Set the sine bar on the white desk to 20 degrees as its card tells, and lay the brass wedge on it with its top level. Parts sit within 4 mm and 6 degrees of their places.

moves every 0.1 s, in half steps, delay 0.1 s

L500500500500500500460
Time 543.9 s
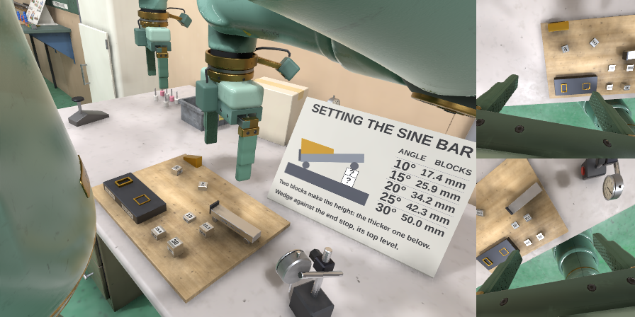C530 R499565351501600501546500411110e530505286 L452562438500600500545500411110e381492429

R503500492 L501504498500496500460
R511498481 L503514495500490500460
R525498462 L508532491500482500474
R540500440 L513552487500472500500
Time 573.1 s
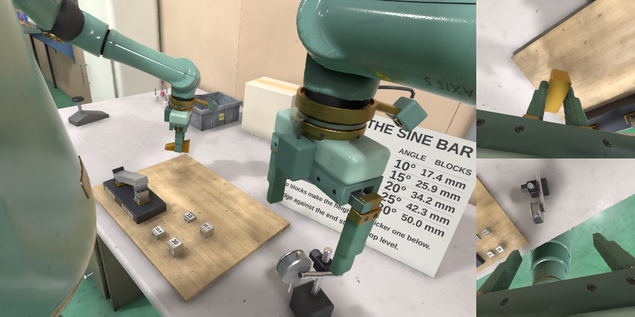C530 R523565313501600500546500411110e539504243 L463612442491600500508501400025e406527422

L464480464496432507500
L463482461496432507500
L464482460496430507500
L463484458494430506500
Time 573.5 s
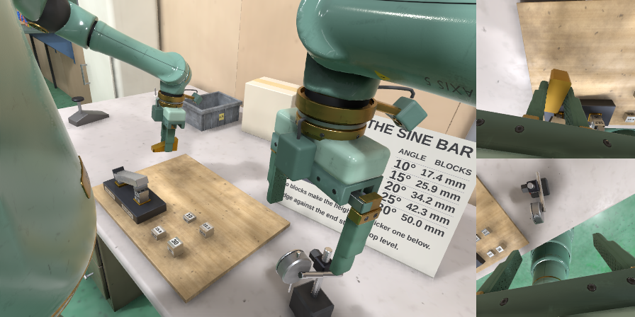C530 R523565313501600500546500411110e539504243 L456609434488599492556500417025e399523423

L464486460494432506500
L466488461492432504500
L466490461493430503500
L466492461493430503500
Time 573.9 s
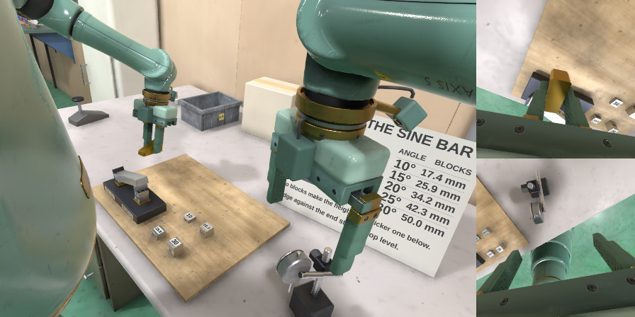C530 R523565313501600501546500411110e539504243 L448606425491598482590500456025e391517425

L468492462492430502500
L471494464491432499500
L473496465491432499500
L477498470491430499500
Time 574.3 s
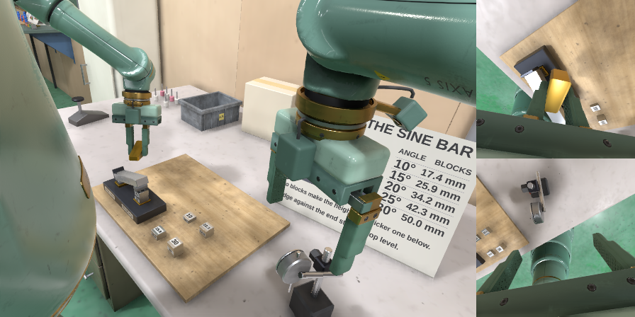C530 R523565313501600501546500411110e539504243 L441606417502597474600500507025e383509426

L479500474492432497500
L482502476495438497500
L484504480495448497500
L487506484495458497500
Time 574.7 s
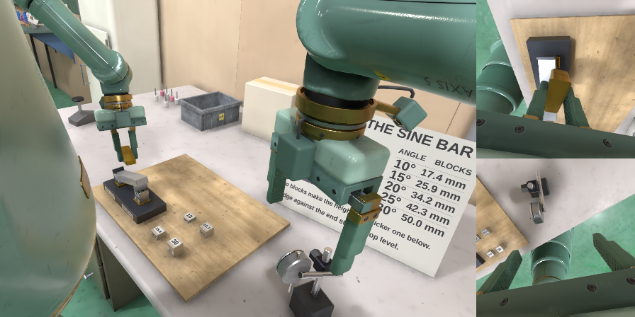C530 R523565313501600501546500411110e539504243 L437607411517595474584500554025e378502426

L489508488498468496500
L491510492499480497500
L496512495500492500500
L498508499500498500500
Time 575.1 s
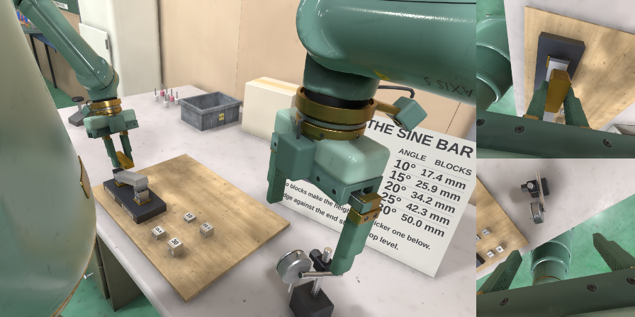C530 R523565313501600501546500411110e539504243 L435609409524594476571500570025e377500426

L500500500
hold
hold
hold
L498510499497498498500
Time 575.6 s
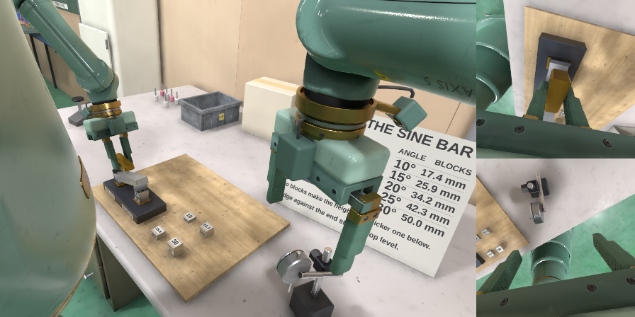C530 R523565313501600501546500411110e539504243 L435610409524594476571500571025e376501426

L496522499494498498500
L494520498
L496510499498500499500
L496506502
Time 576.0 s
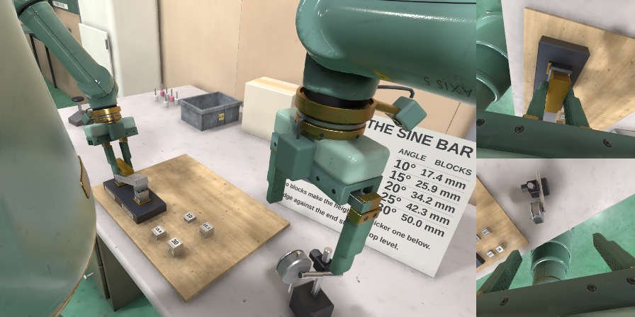C530 R523565313501600501546500411110e539504243 L434614409525593474570501571025e376504425

L495506504
hold
hold
L496508502502500501524
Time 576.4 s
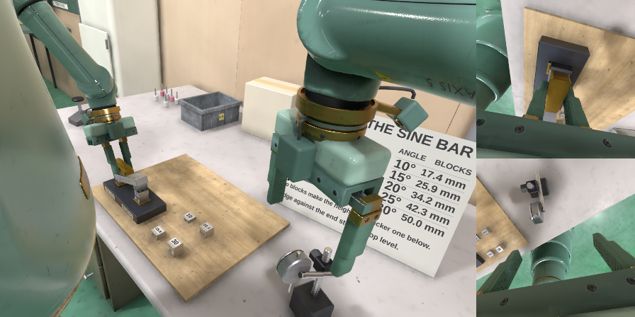C530 R523565313501600501546500411110e539504243 L434614409526593473570501571025e376504425

hold
hold
hold
hold
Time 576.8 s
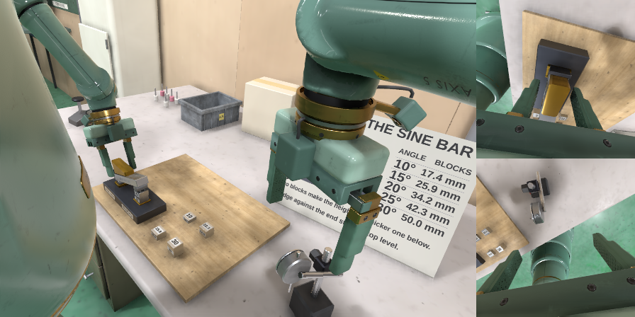C530 R523565313501600500546500411110e539504243 L434615409525593473570501571049e376505424

L498486499
L498476499
L500482500
L501494498e490504493
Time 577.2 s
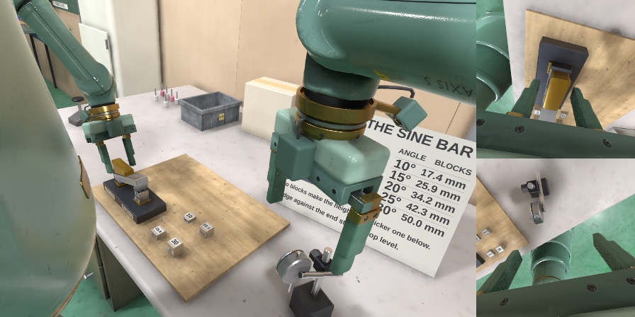C530 R523565313501600501546500411110e539504243 L433612409525593474570501571049e376502425

Le483518486
L499500497e478520483
L501500498e477524480
L501500498498500499500e473528475
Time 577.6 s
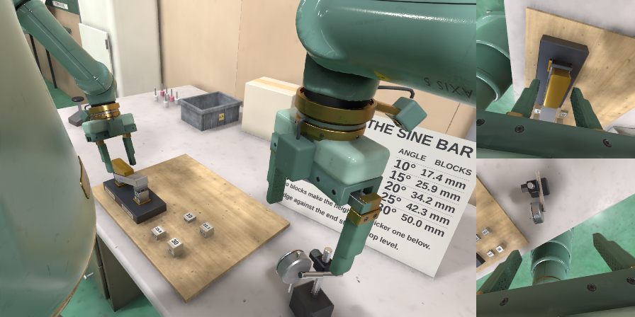C530 R523565313501600501546500411110e539504243 L434611409525593474570501571049e373504423

Le471534468
Le466540461
L499500497e467548452
Le468556443
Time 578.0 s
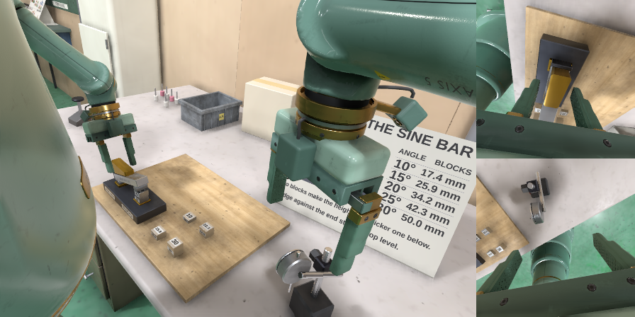C530 R523565313501600501546500411110e539504243 L434611409526593473570501571049e366511416

Le473560439
Le481564435
Le490566431
L501500498e499566430
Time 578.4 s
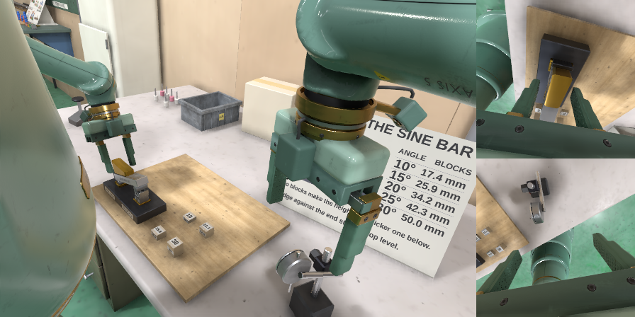C530 R523565313501600501546500411110e539504243 L434611409526593473570501571049e360524403

Le509564429
Le518564430
Le528562430
L501502498499502502500e541580410
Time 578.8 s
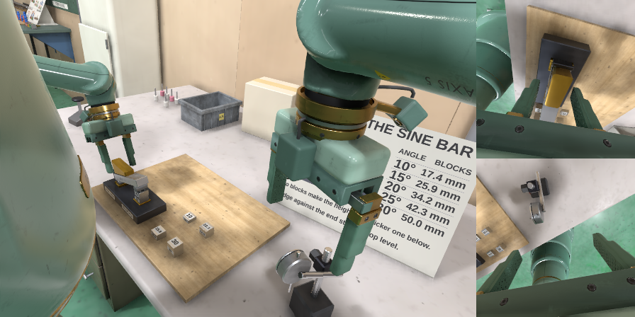C530 R523565313501600501546500411110e539504243 L433611409526593474570501571049e360535390

Le548568421
L499490497502500501521e539544444
L494460498504500505500e506510473
L482436495509500511500e473482501
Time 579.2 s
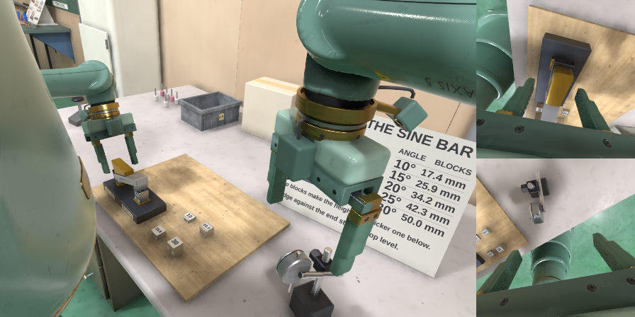C530 R523565313501600501546500411110e539504243 L433610409525593474570501571070e369549373

L459432490518500519500e450466500
L445438485525500524500e445460492
L445452485525502524500e453464491
L455468489520502521500e468474491
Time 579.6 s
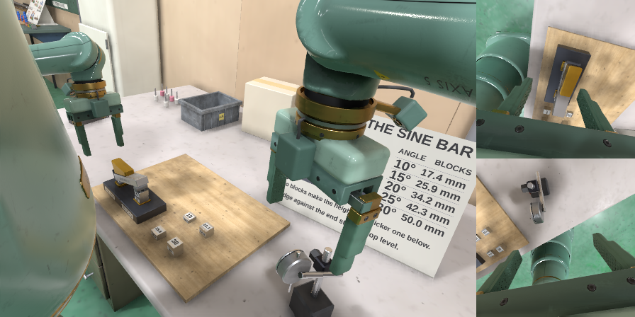C530 R523565313501600501546500411110e539504243 L424596407511599489570500571070e360544371

L471484493513500516500
L483496496508500510500
L492500497
L497500498502500501500
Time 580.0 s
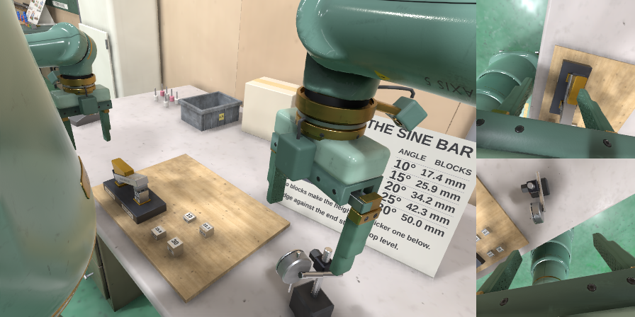C530 R523565313501600501546500411110e539504243 L418593406501600498570501571070e355540369

hold
hold
hold
hold
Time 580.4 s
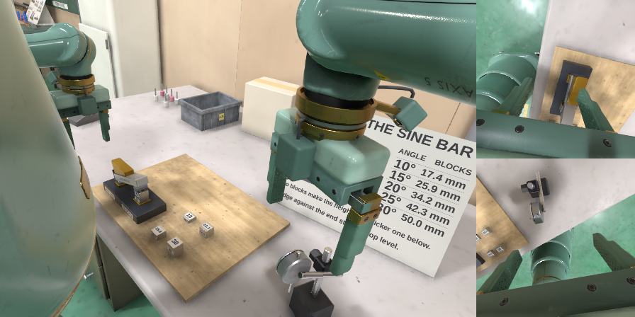C530 R523565313501600501546500411110e539504243 L417593406501600499570500571070e355540369

hold
hold
hold
hold
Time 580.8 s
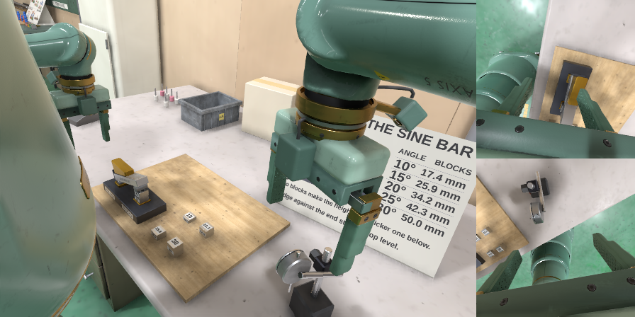C530 R523565313501600501546500411110e539504243 L417593406501600499570500571070e355540369

hold
hold
hold
hold
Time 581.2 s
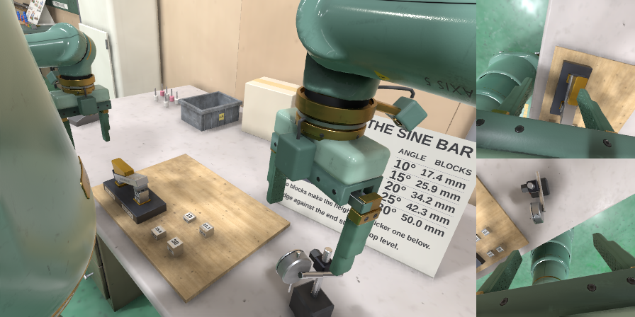C530 R523565313501600501546500411110e539504243 L417593406501600499570500571070e355540369

done
